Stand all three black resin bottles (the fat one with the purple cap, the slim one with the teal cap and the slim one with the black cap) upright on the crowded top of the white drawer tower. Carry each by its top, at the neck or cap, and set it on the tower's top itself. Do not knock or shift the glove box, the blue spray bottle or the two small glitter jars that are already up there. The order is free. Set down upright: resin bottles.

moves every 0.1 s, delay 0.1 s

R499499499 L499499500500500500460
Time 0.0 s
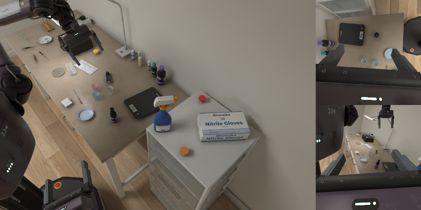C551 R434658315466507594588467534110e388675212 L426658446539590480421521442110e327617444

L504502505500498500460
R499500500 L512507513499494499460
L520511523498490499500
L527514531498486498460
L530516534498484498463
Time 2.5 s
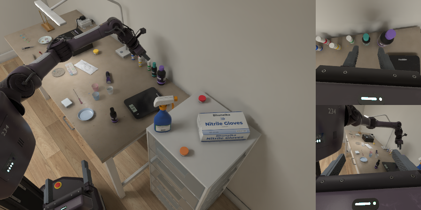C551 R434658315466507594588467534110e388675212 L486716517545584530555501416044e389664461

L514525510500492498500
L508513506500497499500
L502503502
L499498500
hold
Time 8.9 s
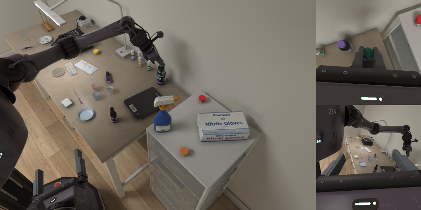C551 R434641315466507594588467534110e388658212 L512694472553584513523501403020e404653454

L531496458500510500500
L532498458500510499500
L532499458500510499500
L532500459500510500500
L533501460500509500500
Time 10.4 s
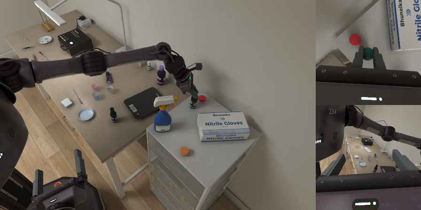C551 R434641315466507594588467534110e388658212 L548704431555584495490500401020e435646422

hold
hold
hold
L496500499500500500522
hold
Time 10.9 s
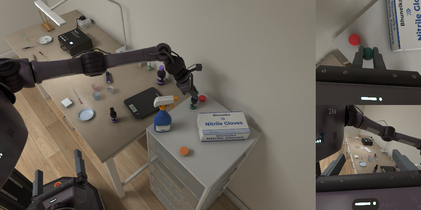C551 R434641315466507594588467534110e388658212 L548704430555583495490500400020e435646422

L497499499
hold
hold
hold
hold
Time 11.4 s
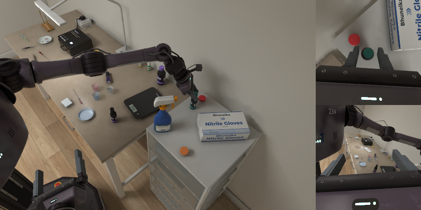C551 R434641315466507594588467534110e388658212 L548704430555584495490500401042e435646422

hold
hold
hold
L496499500
L496499501
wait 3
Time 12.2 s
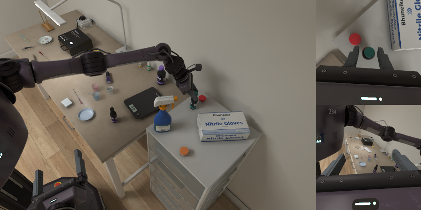C551 R434641315466507594588467534110e388658212 L548704431555584495490500401042e435646423

L492491499
L485482501500499500512
L477476508500498500500
L471475515500496501500e483508523
L467481526500493501500e480509524
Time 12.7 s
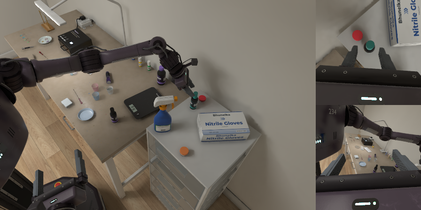C551 R434641315466507594588467534110e388658212 L539695434555584497493501400054e427651433

L466489534500491501500e478508524
L466495539499490501500
L467499541499489501500
L469502542500489501500
L471504542500488501500
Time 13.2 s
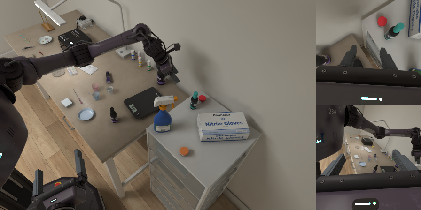C551 R434641315466507594588467534110e388658212 L521692456553584507513500401054e413654447

L472508542500488501500
L473510543500488500500
L475513543500488500500
L477515543500488501500
L479518542500489501500
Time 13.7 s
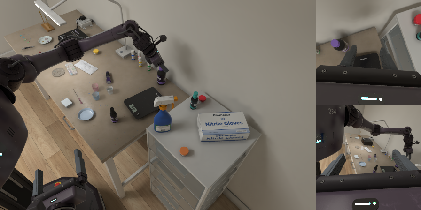C551 R434641315466507594588467534110e388658212 L507699480549585519536500407054e401653455

L481520541500489501500
L483522540500490501500
L487523537500492500500
L492522529500494500500
L496518518500496500500
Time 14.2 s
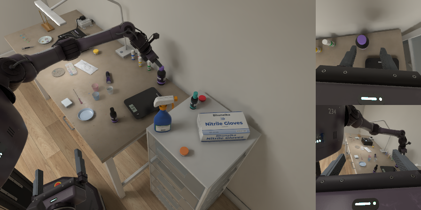C551 R434641315466507594588467534110e388658212 L500712501544586526551500414054e399654455

L498509508
L499501502501500500500
hold
L498498498
hold
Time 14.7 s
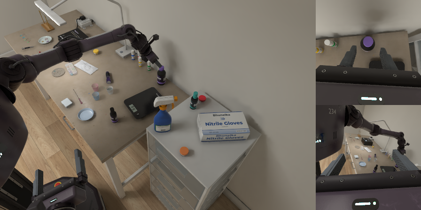C551 R434641315466507594588467534110e388658212 L500715504544586527552500415054e400655455

hold
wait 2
L500498498
L501498498
hold
hold
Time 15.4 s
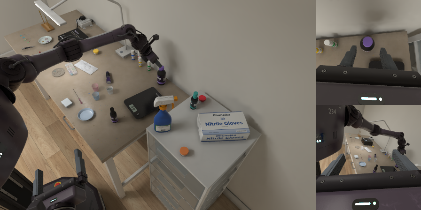C551 R434641315466507594588467534110e388658212 L500715503544586527552500415054e401655454

hold
L502507502
L506515505
L509520506
L510522506500500499500
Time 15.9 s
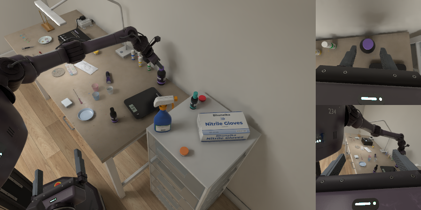C551 R434641315466507594588467534110e388658212 L503721506543586527552500415054e407655451

L509518505
L505511503501500499460
L502505500501500500460
L499501500500500500460
hold
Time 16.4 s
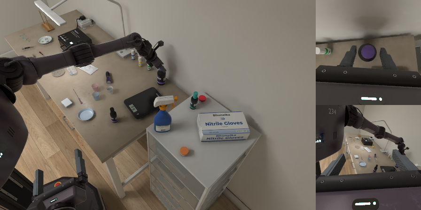C551 R434641315466507594588467534110e388658212 L507728508544586526552500414041e417653444

L497499498500500500460
L497498498500500500466
hold
hold
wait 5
L497498497
